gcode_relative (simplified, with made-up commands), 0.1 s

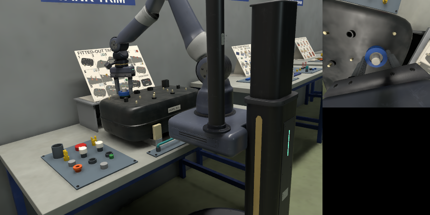R 493 131 214, 0 0 -100, 88 47 0, 57. Base. Camera -521 791 447, 73 -64 -26, -67 -74 -7

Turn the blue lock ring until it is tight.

G91 G1 X0.0 Y0.0 Z-0.5 A0.0 B0.0 C-7.3 S47.7
